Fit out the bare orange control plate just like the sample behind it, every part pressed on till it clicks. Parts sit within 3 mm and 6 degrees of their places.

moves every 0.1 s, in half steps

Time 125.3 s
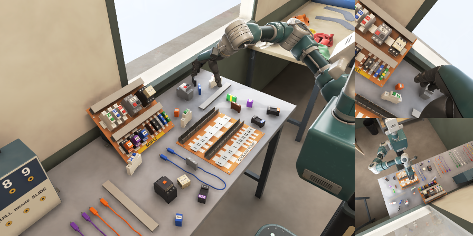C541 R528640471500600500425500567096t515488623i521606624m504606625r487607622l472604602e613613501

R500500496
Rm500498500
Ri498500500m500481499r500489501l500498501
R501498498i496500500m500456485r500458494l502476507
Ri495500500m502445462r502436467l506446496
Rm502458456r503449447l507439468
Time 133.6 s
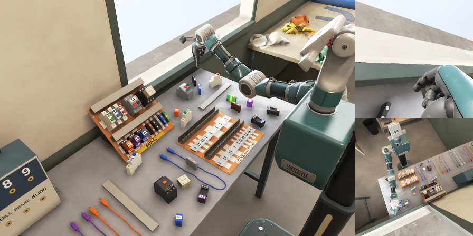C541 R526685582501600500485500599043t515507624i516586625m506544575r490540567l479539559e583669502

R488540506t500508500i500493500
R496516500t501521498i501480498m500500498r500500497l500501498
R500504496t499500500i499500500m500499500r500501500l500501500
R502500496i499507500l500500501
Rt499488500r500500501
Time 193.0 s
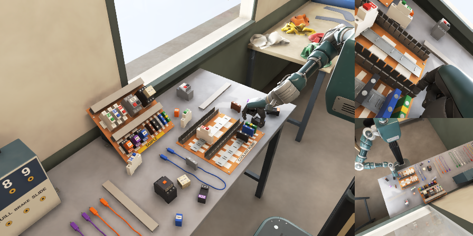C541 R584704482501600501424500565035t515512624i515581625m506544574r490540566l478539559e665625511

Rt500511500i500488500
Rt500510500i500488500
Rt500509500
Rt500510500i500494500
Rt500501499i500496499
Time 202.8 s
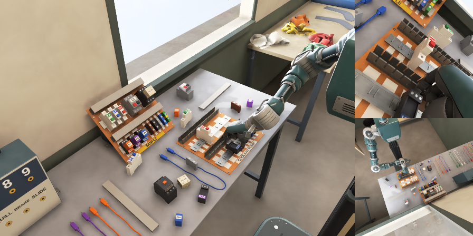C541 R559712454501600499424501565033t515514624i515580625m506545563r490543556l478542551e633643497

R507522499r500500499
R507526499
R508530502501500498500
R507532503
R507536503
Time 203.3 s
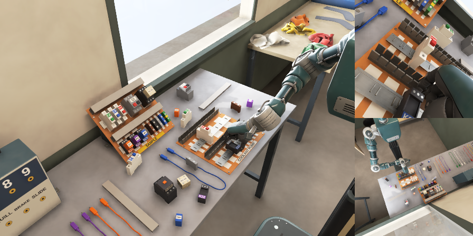C541 R559712453500600499424500564032t514517624i513583624m506545563r490543556l478542551e634644496

R506540505e500506496
R506542505
R497500501500500500500
hold
hold
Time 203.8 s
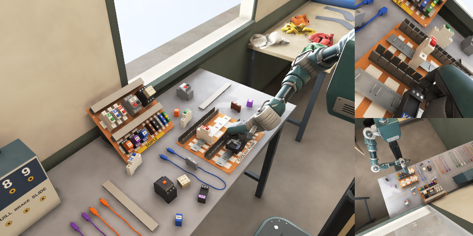C541 R559712453500600499423500564032t514516624i513582624m506545563r490543556l478542551e634644497

hold
R497504501
hold
Rt502524495i504475497
Rt500501500i500500501
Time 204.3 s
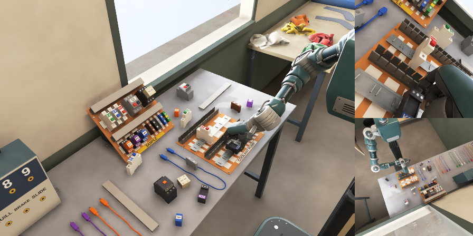C541 R559712453499600499424500564033t514515624i513582624m506545563r490543556l478542551e634643496

R498502499t500499500i500501500
Ri499503500
R501500498t500500499
R501498498t500499500i500503500
R499492497t501492500i501506500m500499504r500498504l500499503
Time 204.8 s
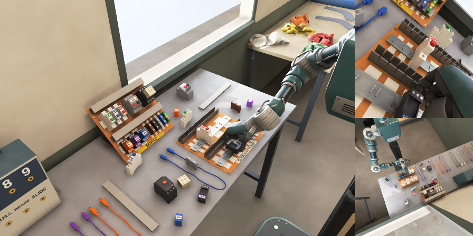C541 R559712453500600499424500565038t514512624i513585624m506545563r490543556l478542551e634644497

R499482497i502504500m500500506r500499504
R489464495t501496500i502504501m500500506r500498507l501498506
R470444488t500501500i502503501m500500506
R446444474501502498500i501499500m500499505r500500503l500500503
R421462462i500497500r500500502l500500502e421498467
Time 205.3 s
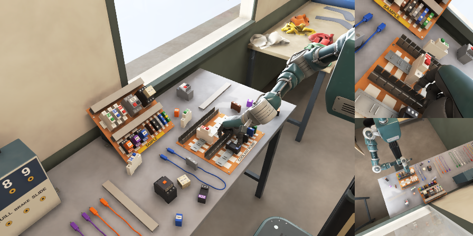C541 R551702450500600499424500565044t515507624i515589625m506544573r490541563l478540557e628642496

R402482455501504498500i499496500m500499502r500500502l500500502e408500452
R392494453e407502440
R394500452503504499500i500498500r500500502e411502431
R396500453e415496427
R407506458502502501500e427492430
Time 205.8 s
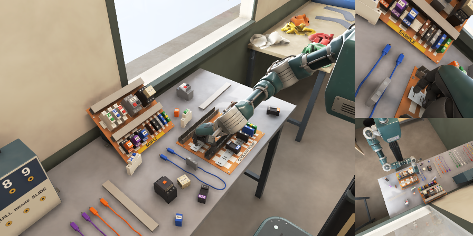C541 R524701438502600501426501567041t515508624i515585625m506543574r490541566l478539559e604642480

R421516465500502500500e444494436
R445520476r500499500e461496451
R471514486
R489508495501502503500
hold
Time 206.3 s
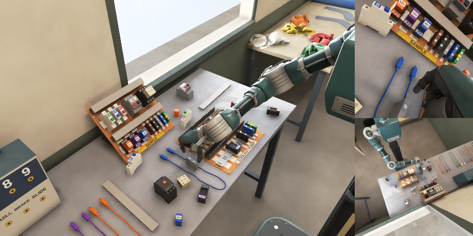C541 R513704434502600501427501568041t515508624i515585625m506543574r490540566l478539559e595641469

hold
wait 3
R504500497
hold
hold
hold
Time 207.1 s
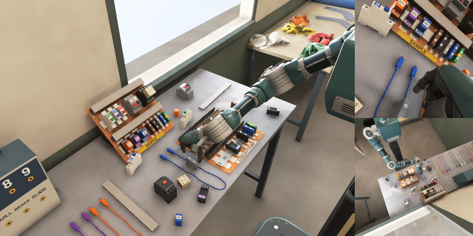C541 R514704434501600501427500568041t515508624i515585625m506543574r490540566l478539559e595641469

R501504498
R503508499
R504516495500504500500
R504522495
R503524495499504502500
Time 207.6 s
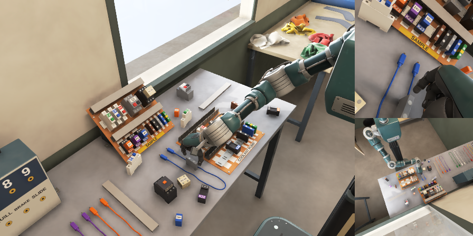C541 R514708434501600501428500570041t515508624i515585625m506543574r490540566l478539559e596643467

R501520498
R504514497
hold
R501502498
R500500500
hold
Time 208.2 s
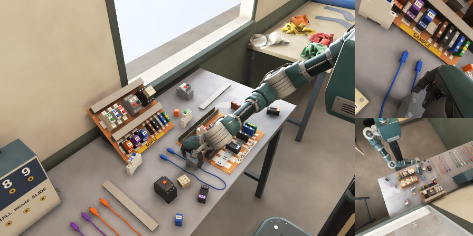C541 R514711433501600500429500570041t515508624i515585625m506543574r490540566l478539559e596644465

hold
R501500498t500505500i500494500
R501502498
Rt500505500
Rt500504500i500495500
Rt500504500i500495500
Rt500502500i500497500
Rt501509499i501492499m500500498r500501498l501500499
